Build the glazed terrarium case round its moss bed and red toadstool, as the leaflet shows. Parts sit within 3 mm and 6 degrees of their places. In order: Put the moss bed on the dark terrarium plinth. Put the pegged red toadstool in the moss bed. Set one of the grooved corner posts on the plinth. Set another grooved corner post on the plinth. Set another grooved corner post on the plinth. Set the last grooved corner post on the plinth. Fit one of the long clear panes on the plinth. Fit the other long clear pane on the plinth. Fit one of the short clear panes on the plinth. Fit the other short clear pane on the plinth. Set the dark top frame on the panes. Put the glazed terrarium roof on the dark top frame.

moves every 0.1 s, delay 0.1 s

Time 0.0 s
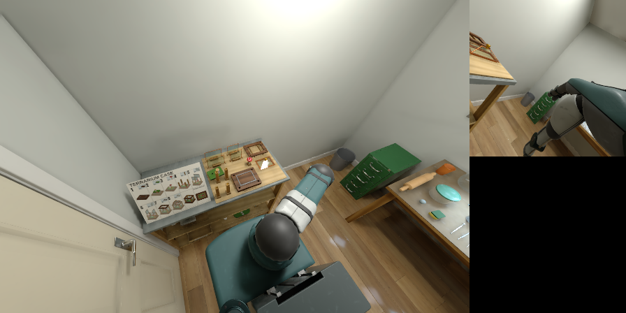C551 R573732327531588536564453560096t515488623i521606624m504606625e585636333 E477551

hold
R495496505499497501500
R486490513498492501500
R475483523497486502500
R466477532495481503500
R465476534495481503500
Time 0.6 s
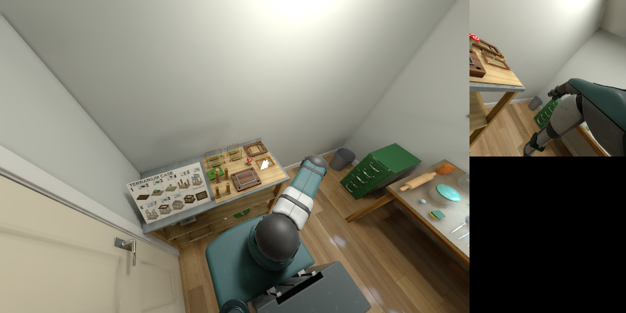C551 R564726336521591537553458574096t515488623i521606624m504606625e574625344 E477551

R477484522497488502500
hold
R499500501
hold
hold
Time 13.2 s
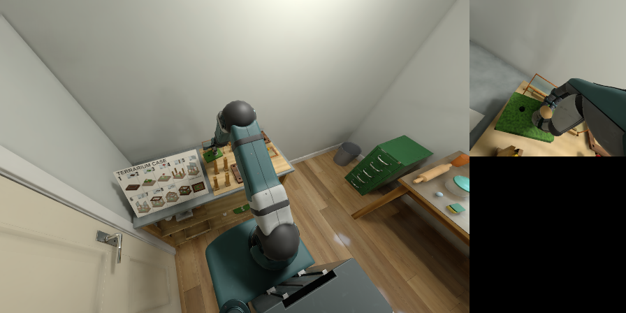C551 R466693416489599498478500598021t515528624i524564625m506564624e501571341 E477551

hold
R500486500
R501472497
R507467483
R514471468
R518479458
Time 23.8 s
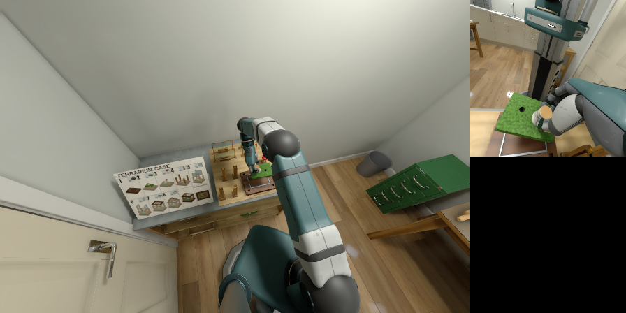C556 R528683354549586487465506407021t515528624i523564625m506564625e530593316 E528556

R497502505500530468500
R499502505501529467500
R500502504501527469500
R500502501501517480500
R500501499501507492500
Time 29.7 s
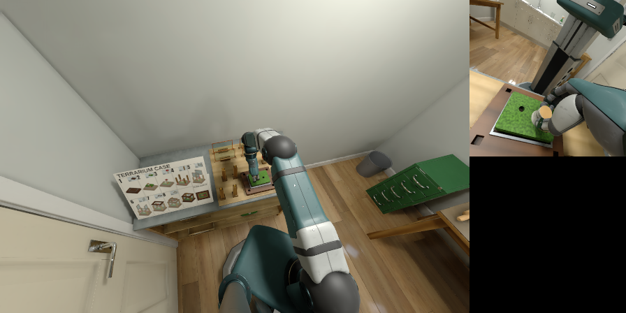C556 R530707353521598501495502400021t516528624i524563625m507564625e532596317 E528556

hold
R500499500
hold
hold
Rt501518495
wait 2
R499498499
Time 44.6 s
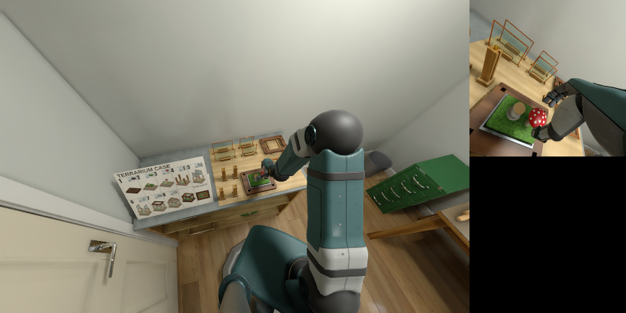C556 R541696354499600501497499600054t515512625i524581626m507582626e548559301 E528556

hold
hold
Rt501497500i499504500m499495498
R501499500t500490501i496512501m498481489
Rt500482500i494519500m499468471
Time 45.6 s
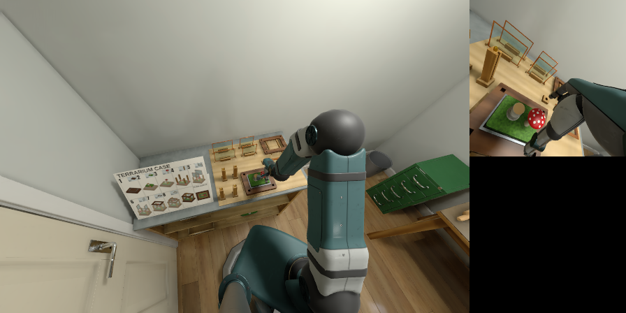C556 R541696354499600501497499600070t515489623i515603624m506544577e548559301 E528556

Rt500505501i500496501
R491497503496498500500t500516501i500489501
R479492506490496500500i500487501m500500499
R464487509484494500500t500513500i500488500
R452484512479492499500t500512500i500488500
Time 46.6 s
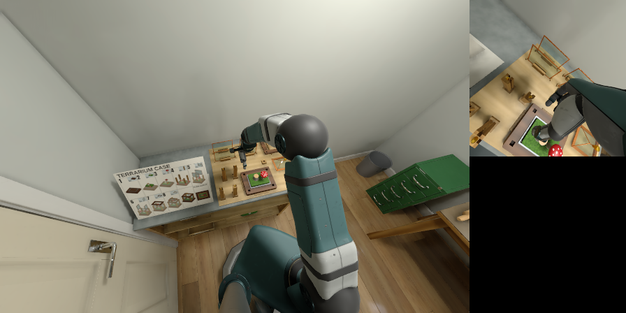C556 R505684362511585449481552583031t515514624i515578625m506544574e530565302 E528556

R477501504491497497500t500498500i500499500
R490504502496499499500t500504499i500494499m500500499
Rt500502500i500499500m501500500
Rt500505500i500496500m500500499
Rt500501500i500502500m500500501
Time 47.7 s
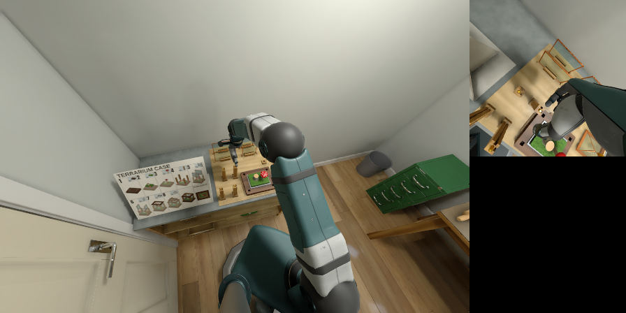C556 R499685363515580442480560578027t515518624i515576625m506544575e525572306 E528556

R500529500
R500529500
R501524499500500500500
R501516500
R500508500
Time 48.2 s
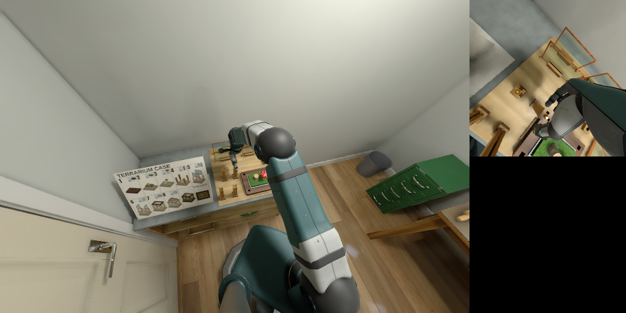C556 R499699362515580441481561577027t515518624i515576625m506544575e524581310 E528556

hold
hold
Rt500505500i500495500
hold
Rt500505500
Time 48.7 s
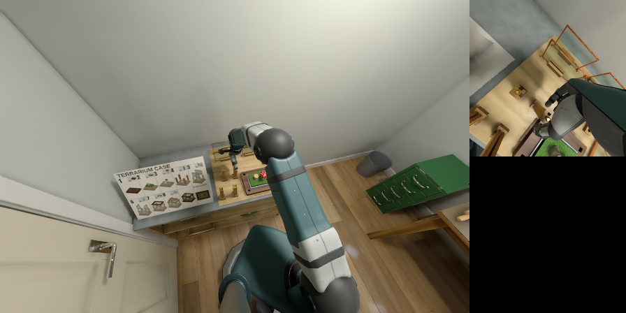C556 R499699362515580442480560577023t515521624i515573625m506544575e524581310 E528556

Rt500504500i500496500
Rt500504500i500496500
Ri500496500
Rt500504500i500495500
Rt500504500i500498500
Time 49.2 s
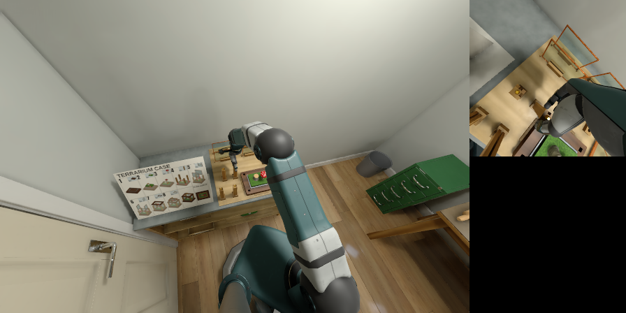C556 R499699362515580442480560577015t515526625i515569626m506544575e524581310 E528556

Rt500503499i500496499m500500499
Rt501508498i501492498m500500497
Rt501512497i502487497
Rm500500497
Ri501487497m500500497
Rm500500497
Rm500500497
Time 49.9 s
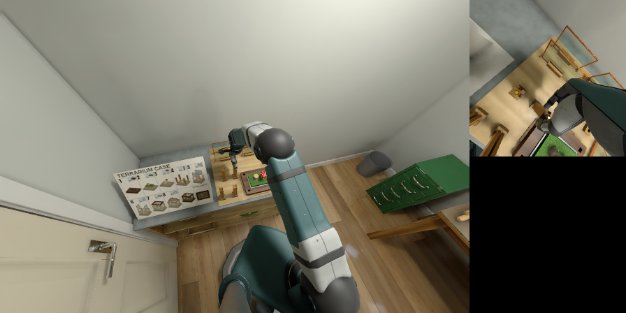C556 R499699363515580442480560578012t516528624i515567625m506544570e524581310 E528556

Rm500500497
R501498499
R501497500m500500497
R500496502
R499496504m500500497
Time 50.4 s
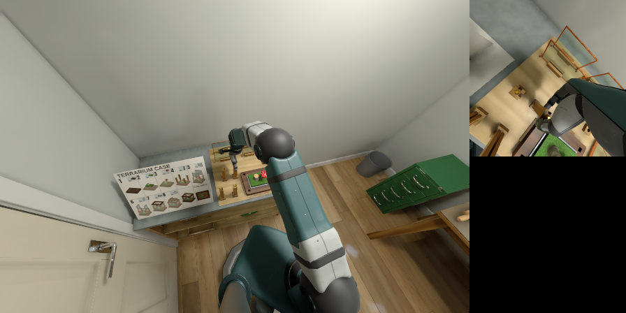C556 R499698363515580442480560578012t516528624i515567625m506544566e524580309 E528556

R498496506
R498497508
R498498509t499509498m500501498
R498499509
R497499510
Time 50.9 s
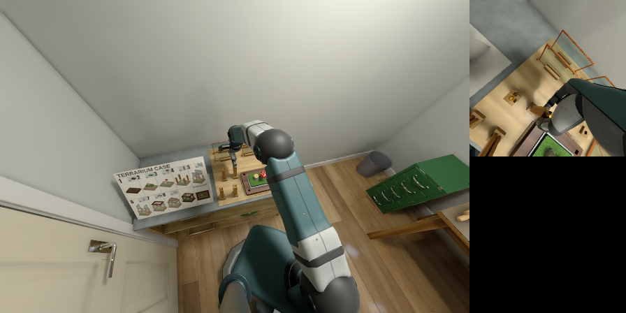C556 R498697367515580442480560578009t515530623i515564625m506544563e524583311 E528556

R497500511t500510498i502488497
R497501512t501510498
R496502513
R496503512t502511497i502489497
R497504511
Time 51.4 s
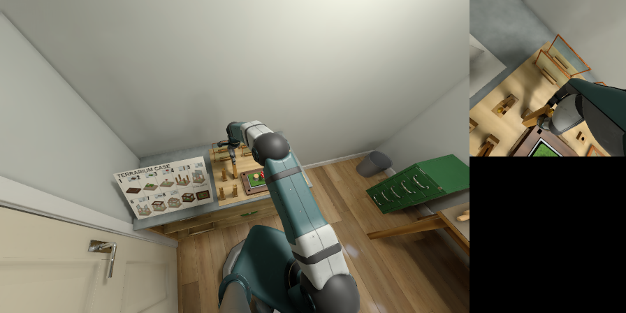C556 R496698373515580441481560577006t514532624i516562625m506545562e523590313 E528556

R498504510
R498503510
R498494507
R500484502501500500500
R508482487506500502500
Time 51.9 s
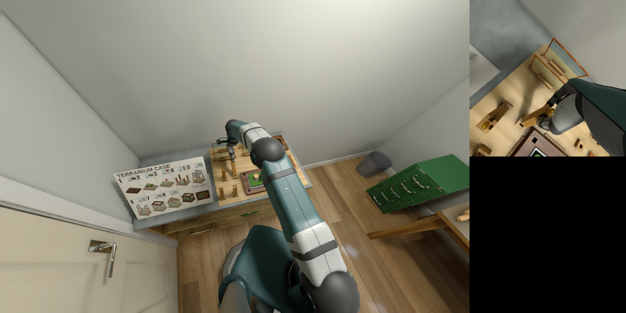C556 R495697378515580442481560577006t515532624i516562625m506545562e523593314 E528556

R517486472510500504500
R524488459514500505500
R528489452517500505500
R532490446519500506500
R533491443519500505500
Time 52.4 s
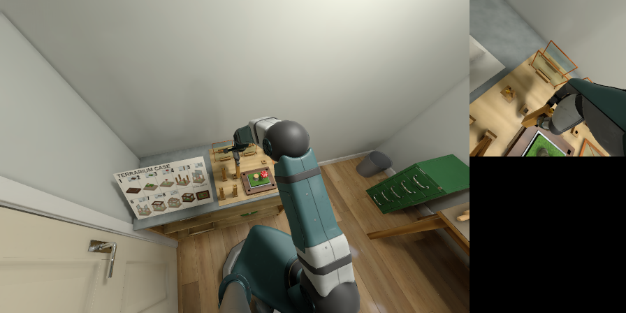C556 R505690361508592463477538589006t515532624i516562625m506545562e531561299 E528556

R532492444518500505500
R529493449517501504500
R523498461513501503500
R514508478507500501500
R506511491503500500500
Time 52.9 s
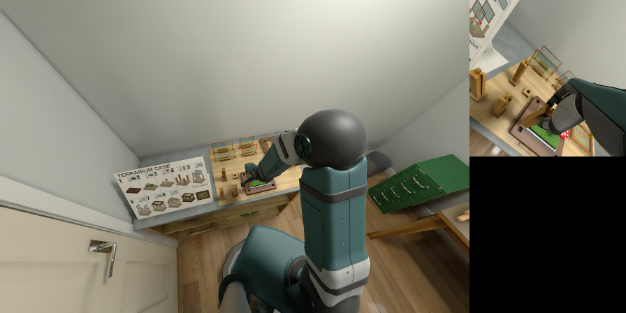C556 R519688337500600492476508597006t515532624i516562625m506545562e537550290 E528556

R502507497
hold
hold
hold
hold
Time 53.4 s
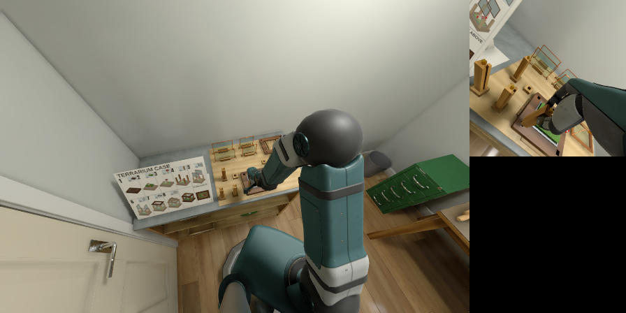C556 R520690336500600494476506597006t515532624i516562625m506545562e536551291 E528556

Rt503510497
R500500500
hold
hold
R501503500501501501500
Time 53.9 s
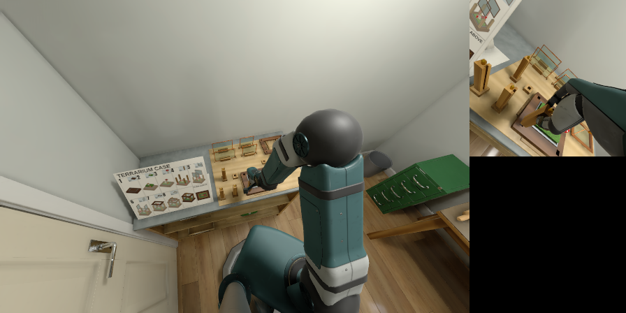C556 R520690336500600494476506597006t517532624i516562625m506545562e536551291 E528556

R502506500501502502500
R502506500501502501500
R501504500
R500503499
R500503500
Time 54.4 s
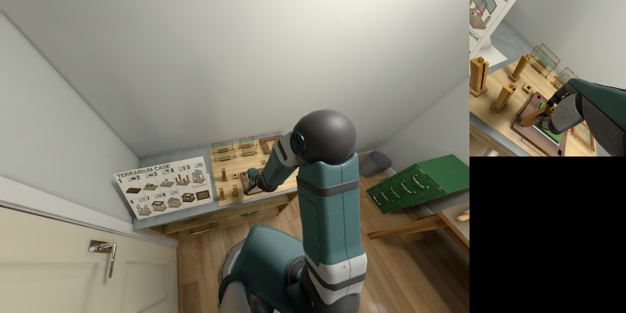C556 R521693336499600495478505597006t517532624i516562625m506545562e536553293 E528556

R500504500
R500504500
R499506500
R499508499
R499509499
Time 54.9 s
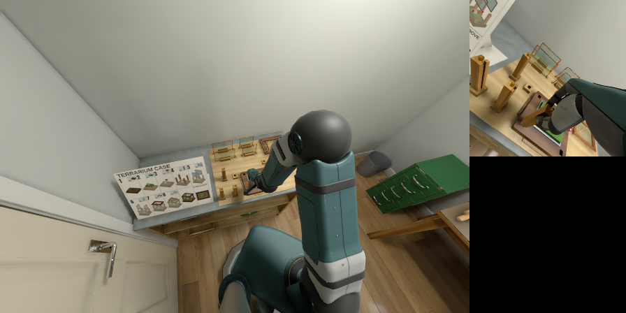C556 R520695336499600495478504597006t517532624i516562625m506545562e535555295 E528556

R499508499
R499506499t500510497m500500501
hold
hold
hold
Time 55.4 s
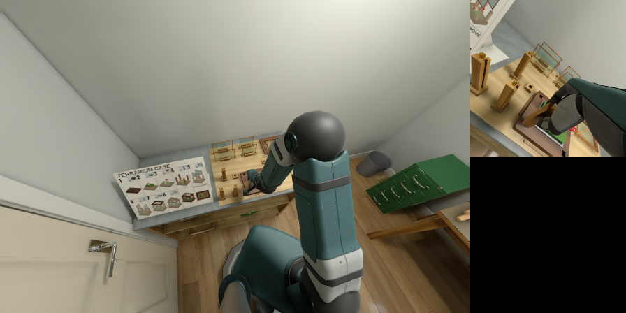C556 R520696336498600496478504597007t517531624i516560625m506545561e535556296 E528556

hold
R501505499
hold
hold
R500502500
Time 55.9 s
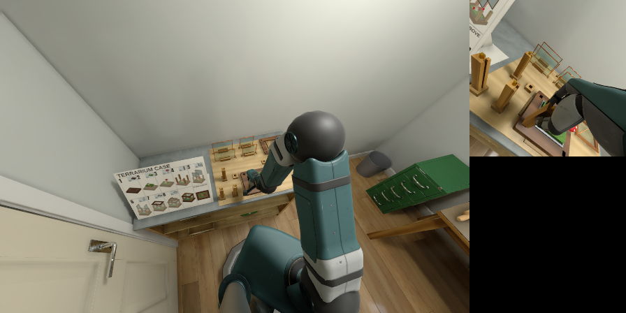C556 R520696336498600496478504597007t517530624i516560624m506545561e535556296 E528556

R500499500
R500498501t499513496i501492497
R500498500
R500497500500500500500
R500497499
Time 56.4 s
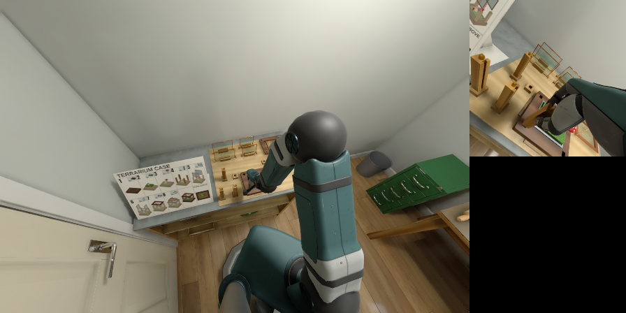C556 R520695336498600495478504597007t516531624i516561624m506545562e535555295 E528556

R500497500
R501497500
hold
hold
hold
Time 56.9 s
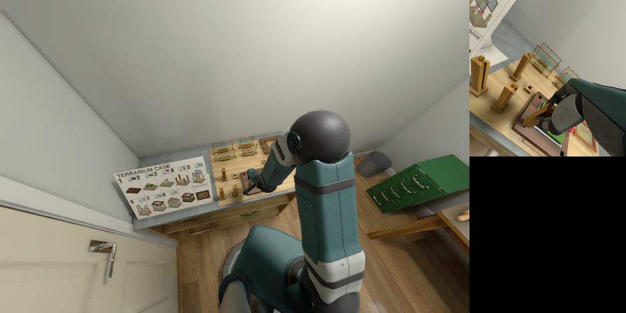C556 R520694336499600495478505597007t516531624i516561624m506545562e536554294 E528556

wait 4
R500501500499501500500
R501502500
R501503500
R500503500500501500500
R500503500
R500503500
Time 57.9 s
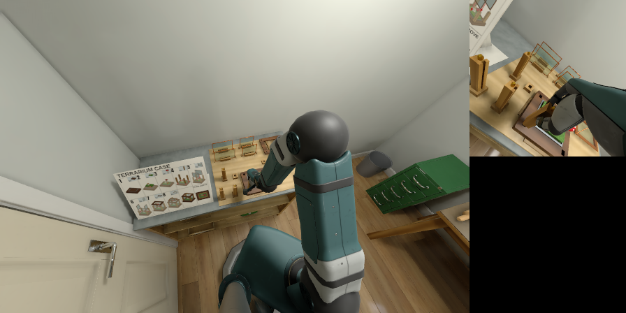C556 R520695336498600494479505598007t516531624i516561624m506545562e535555295 E528556

R500504500500500500500
R500505500
R501505499
R501506499
R501507500
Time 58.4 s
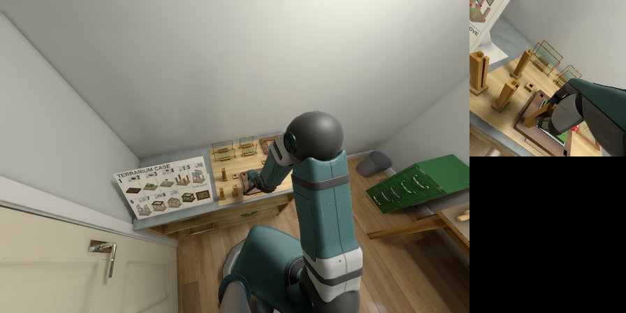C556 R520698336498600494479506598007t516531624i516561624m506545562e535557297 E528556

R500506501
R500504500
hold
hold
hold
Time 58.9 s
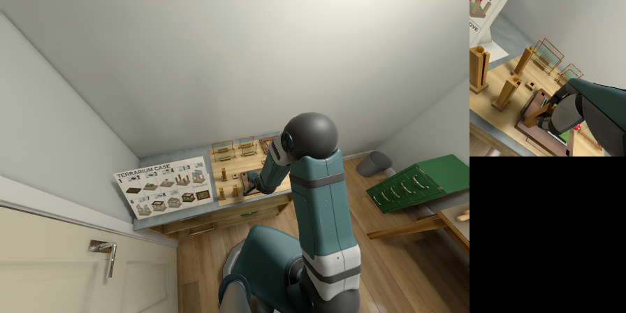C556 R520700336498600494479505598007t516531624i516561624m506545562e535559299 E528556

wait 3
Rt500506499i500496499
Rt500499500i500499500
Rt500498500i500502500
Rt500496500i500504500
Rt500497500i500504500
hold
hold
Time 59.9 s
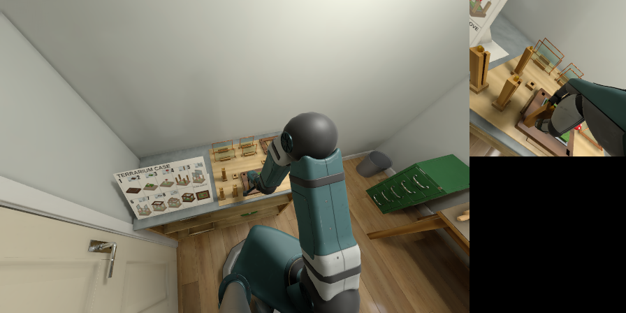C556 R520700336498600494479506598014t516526624i516565625m506545563e535559299 E528556

Rt500498500i500502500m500499504
Ri499503500m500498507
Rt499498500i499503500m500498508
Ri499503500m500500506
Rm500500502
Rm500500502
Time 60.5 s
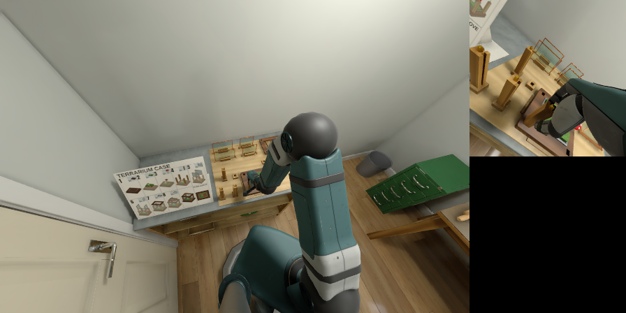C556 R520700336498600494479505598017t515524624i515569625m506543571e535559299 E528556

Rm500500502
hold
R500498500m500501502
R500494500
R500486500
R501476500
R497473502498504502500t500493500i500506500
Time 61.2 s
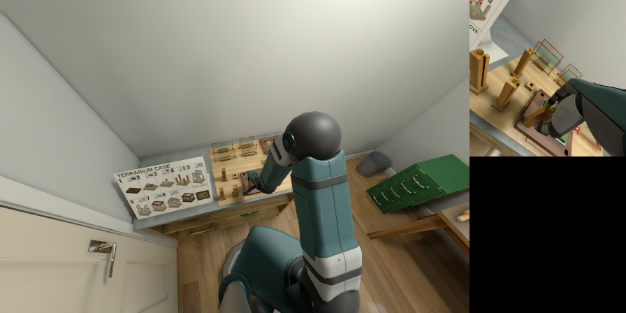C556 R520696336498600494479505598018t515524624i515570625m507544574e536554294 E528556

R491477507493511506500
R483484513488518510500
R477490517484526513500
R473494519482531513500
R471495519482533512500
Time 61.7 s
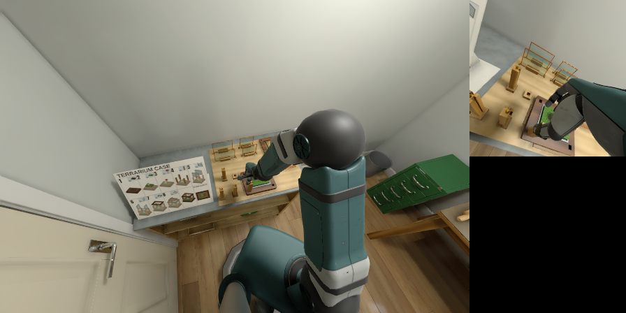C556 R512686341478595479508523597027t515517624i515576625m507544574e534550290 E528556

R471495518482535510500
R471496517482535507500
R470495518483536505500
R470495517484536503500
R471495516485535500500
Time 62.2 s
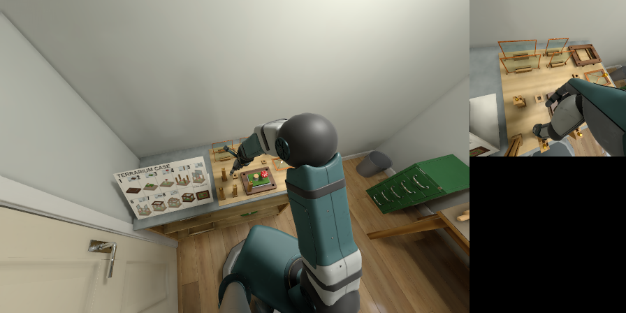C556 R495683351449582474556554562027t515517624i515576625m507544574e527556294 E528556

R473495514487533498500
R478499511490526498500
R487505507494516498500
R494507503497508499500
R498504501
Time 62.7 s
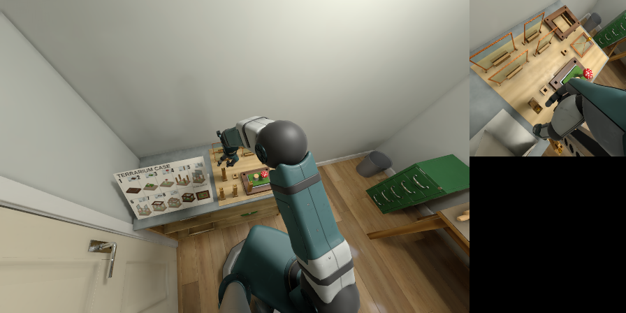C556 R483683357442580484577560520027t515517624i515576625m507544574e521564298 E528556

hold
hold
hold
hold
R501511500
R501523501
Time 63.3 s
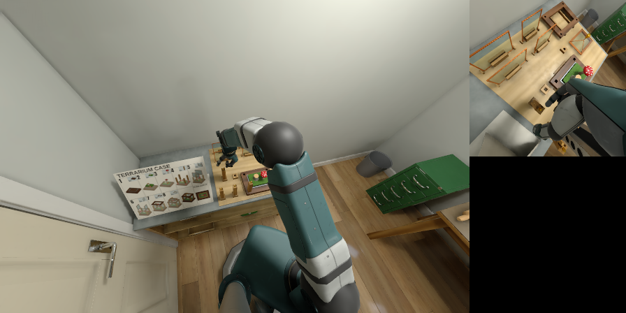C556 R483684357442580485578560519027t515517624i515576625m507544574e520565299 E528556

R501530501
R501529501
R501523501
R501517500
R501509500
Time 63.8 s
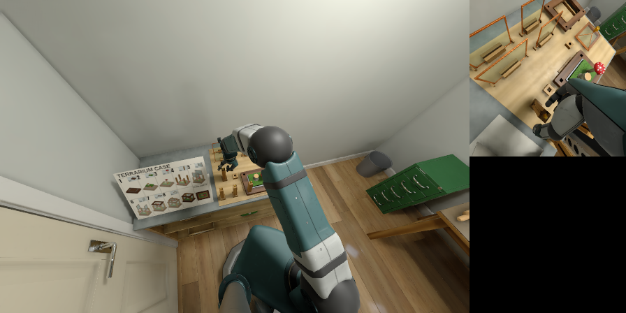C556 R483698358442580485578560519027t515517624i515576625m507544574e518574304 E528556

hold
hold
R500500499t500505500i500496500
hold
Rt500505500
Rt500504500i500497500
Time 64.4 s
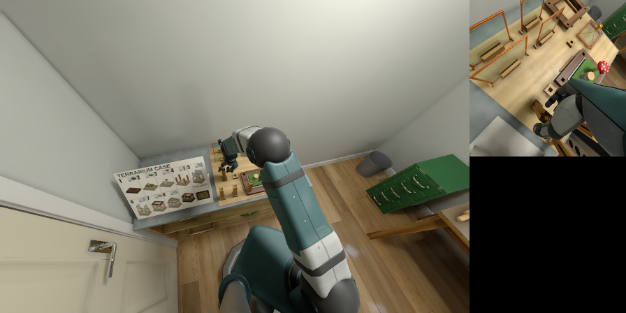C556 R483700358442580485578560519022t515521624i515573625m507544574e518574304 E528556

Rt500503500i500497500
Rt500503500
Rt500503500i500497500
Rt500504500
Ri500497500
Rt500499500i500501500
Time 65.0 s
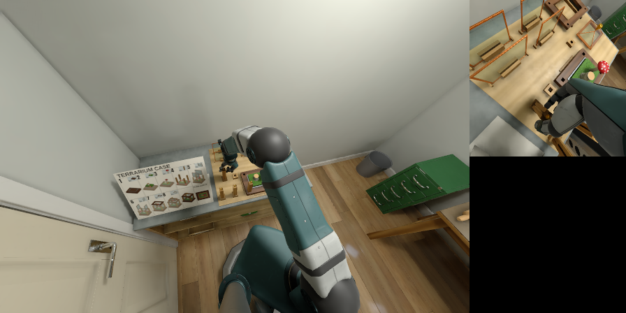C556 R483700358442580485578560519015t515526624i515569625m507544574e518574304 E528556

Rt500503499i500496499m500500499
Rt500508498i501491498m500500497
Rt501512497i502488497
Rm500500497
Rt501510498m500500497
Ri501489498m500500497
Rt500509498m500500497
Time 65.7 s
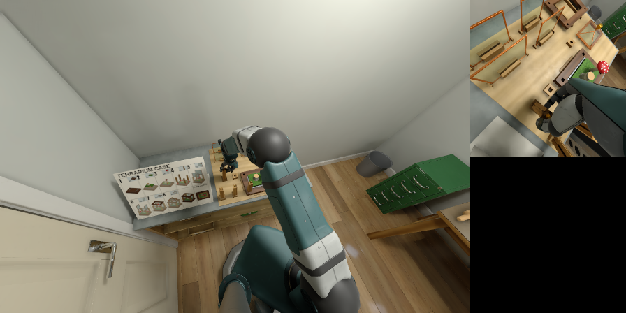C556 R484700358442580485578560519011t516529623i516568625m507544569e518574304 E528556

Rm500500497
hold
R500499500m500500497
R500497500
R501496500
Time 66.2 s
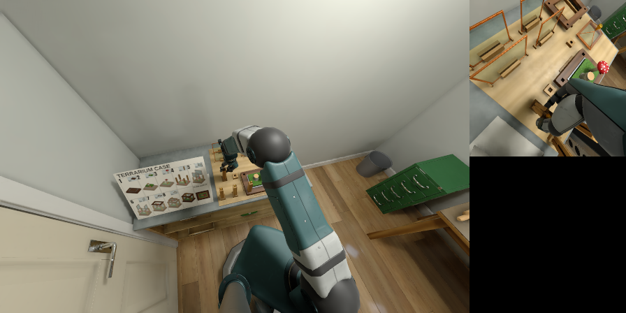C556 R484699358442580485578560519011t516530623i515568625m507544565e518574303 E528556

R503496499i502488497m500501498
R506496499
R507497499
R508498499
R510498498
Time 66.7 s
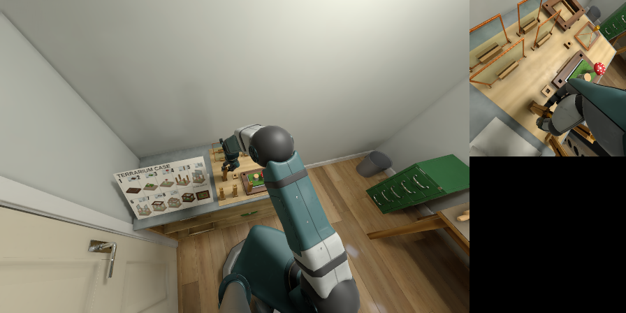C556 R486697357442580485578560519010t515531623i516566625m507545563e520572303 E528556

R511499498t501509498i501489497
R512500498
R513501499t501508498
R513501498
R513502498t501509498i500491498
